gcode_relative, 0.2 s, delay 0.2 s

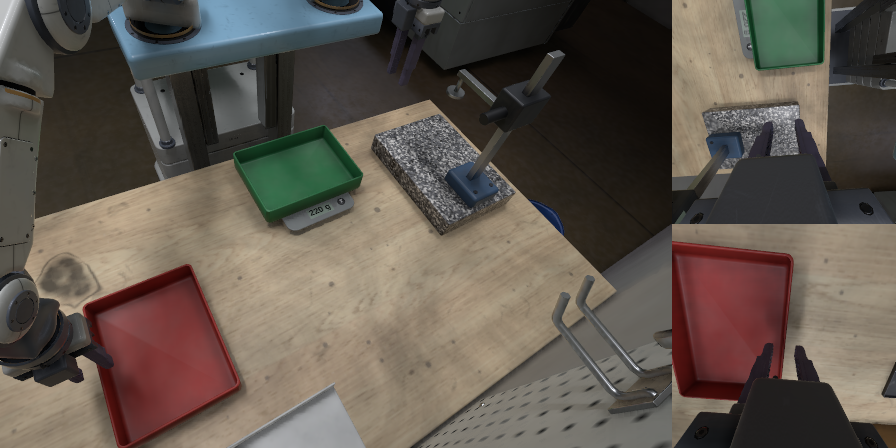R 767 -480 77, 0 0 -100, 0 -100 0, 28. L 544 179 262, 0 0 -100, -100 -1 0, 28. Camera 1009 -307 684, -41 38 -83, 50 85 14

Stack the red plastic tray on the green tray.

T1 G91 G1 X0.1 Y0.1 Z-10.3
